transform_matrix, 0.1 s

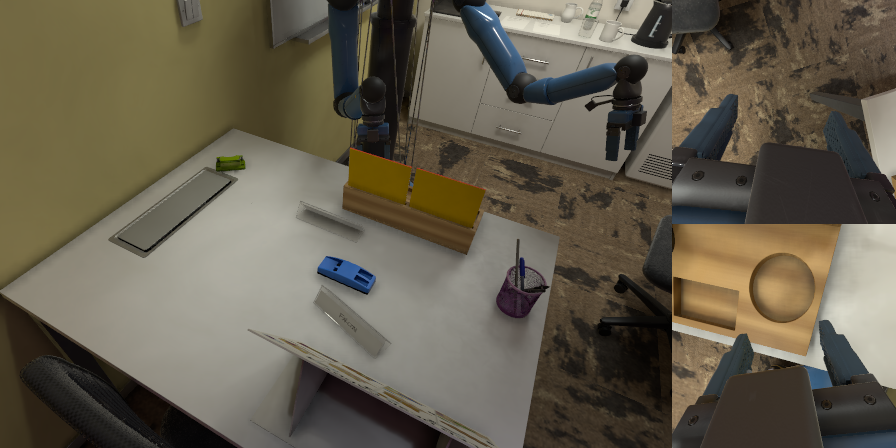R 535 -119 402, 34 7 -94, -13 -98 -12, 72. L 630 577 520, 32 20 -93, 55 -84 1, 94. Base. Camera 1606 -295 1144, -73 4 -68, 3 100 3
right matrix: 0.932 -0.131 0.337 0.535 -0.164 -0.984 0.072 -0.119 0.322 -0.122 -0.939 0.402; gripper: 0.072
left matrix: 0.774 0.548 0.318 0.630 0.510 -0.836 0.201 0.577 0.376 0.006 -0.927 0.520; gripper: 0.094
base: 0.000 0.000 0.000

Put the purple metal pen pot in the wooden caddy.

right matrix: 0.932 -0.131 0.337 0.535 -0.164 -0.984 0.071 -0.119 0.322 -0.122 -0.939 0.402
left matrix: 0.774 0.548 0.317 0.630 0.509 -0.837 0.202 0.577 0.376 0.005 -0.926 0.520
base: 0.000 0.000 -0.004
